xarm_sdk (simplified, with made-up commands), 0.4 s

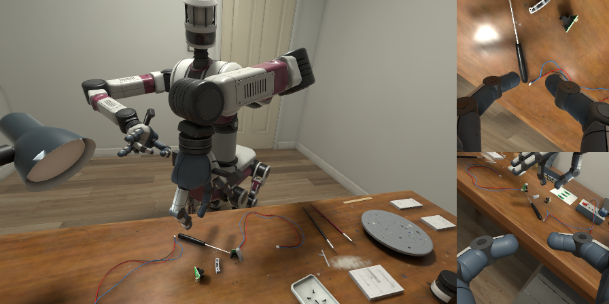R 643 160 123, 27 95 -18, 88 -17 45, 26, tips 0 -23 129, 23 99 132, 0 21 131, -23 99 132. L 760 397 96, 5 2 -100, 100 0 5, 25, tips 0 22 145, 23 -102 129, 0 -21 147, -23 -102 129. Camera 1025 623 403, -78 -46 -42, -53 85 6
right.set_servo_cartesian([643.0, 160.0, 123.3, 111.7, -61.1, 144.6])
right.set_gripper_position(174)
right.move_thumb(0.0, -22.8, 128.8)
right.move_index(23.0, 99.4, 132.0)
right.move_middle(0.0, 20.8, 130.7)
right.move_ring(-23.0, 99.4, 132.0)
left.set_servo_cartesian([760.0, 397.2, 96.2, 177.0, -1.0, 90.1])
left.set_gripper_position(167)
left.move_thumb(0.0, 21.9, 145.3)
left.move_index(23.0, -102.5, 129.2)
left.move_middle(0.0, -20.6, 146.7)
left.move_ring(-23.0, -102.5, 129.2)

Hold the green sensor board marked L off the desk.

right.set_gripper_position(172)
right.move_thumb(0.0, -23.5, 129.0)
right.move_index(23.0, 103.1, 128.5)
right.move_middle(0.0, 20.5, 130.9)
right.move_ring(-23.0, 103.1, 128.5)
left.set_servo_cartesian([769.6, 407.9, 95.5, 174.3, -0.1, 120.4])
left.set_gripper_position(171)
left.move_thumb(0.0, 22.1, 145.3)
left.move_index(23.0, -102.3, 129.4)
left.move_middle(0.0, -20.8, 146.7)
left.move_ring(-23.0, -102.2, 129.4)
